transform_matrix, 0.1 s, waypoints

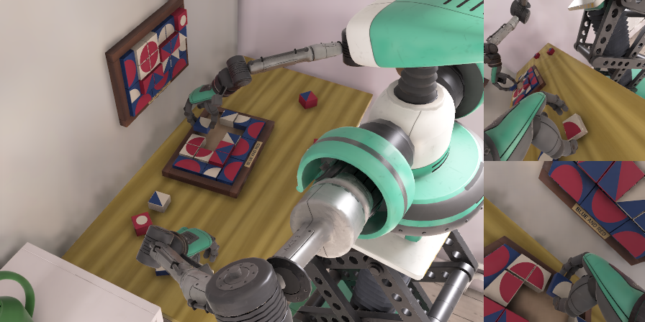R 591 -24 66, 0 0 -100, 96 28 0, 39, tips 15 18 124, 24 72 126, 6 72 126, -10 43 56, -22 42 51. L 290 336 52, 0 0 -100, -8 100 0, 57, tips 15 -11 124, 24 -82 126, 6 -83 126, -10 -40 66, -22 -39 60. Base. Camera -163 788 1045, 42 -56 -72, -79 -61 1
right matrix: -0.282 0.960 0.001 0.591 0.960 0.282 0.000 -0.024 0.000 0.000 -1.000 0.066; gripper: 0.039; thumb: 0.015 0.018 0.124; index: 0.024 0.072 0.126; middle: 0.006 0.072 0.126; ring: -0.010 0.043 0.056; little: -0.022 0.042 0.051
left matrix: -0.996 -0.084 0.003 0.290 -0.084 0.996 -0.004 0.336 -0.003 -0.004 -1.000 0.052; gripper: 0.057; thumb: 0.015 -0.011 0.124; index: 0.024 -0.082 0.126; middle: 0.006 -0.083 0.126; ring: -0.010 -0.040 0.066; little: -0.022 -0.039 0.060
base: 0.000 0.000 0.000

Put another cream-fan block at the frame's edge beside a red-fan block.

right matrix: -0.282 0.959 0.001 0.591 0.959 0.282 -0.001 -0.024 -0.001 0.001 -1.000 0.051; gripper: 0.025; thumb: 0.016 0.032 0.122; index: 0.024 0.066 0.124; middle: 0.006 0.065 0.124; ring: -0.010 0.044 0.056
left matrix: -0.997 -0.083 0.003 0.289 -0.083 0.997 -0.003 0.336 -0.003 -0.003 -1.000 0.053; index: 0.024 -0.083 0.126; ring: -0.010 -0.040 0.065; little: -0.021 -0.039 0.060
base: 0.000 0.000 0.001
